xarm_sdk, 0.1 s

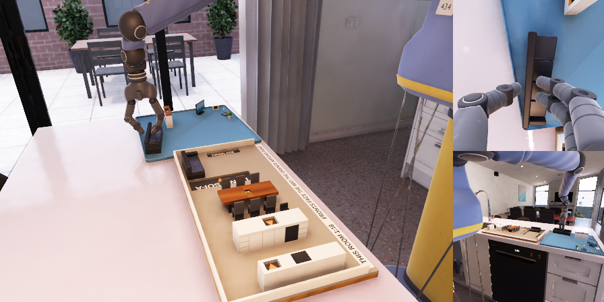R 959 -461 65, -3 1 -100, -99 15 3, 24, tips 0 -24 176, 15 22 178, -15 23 178. Base. Camera 992 678 515, -25 -86 -45, -96 29 -3
arm.set_servo_cartesian([959.1, -460.8, 65.2, 178.0, 0.1, -98.7])
arm.set_gripper_position(131)
arm.move_thumb(0.0, -23.5, 176.1)
arm.move_index(15.2, 22.3, 178.0)
arm.move_middle(-15.2, 22.7, 178.2)
base.move(0.0, 0.0, 0.0)

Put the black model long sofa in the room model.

arm.set_servo_cartesian([957.8, -461.3, 60.5, 178.1, 0.1, -98.7])
arm.set_gripper_position(130)
arm.move_thumb(0.0, -23.6, 176.1)
arm.move_index(15.2, 21.5, 177.9)
arm.move_middle(-15.2, 22.8, 178.1)
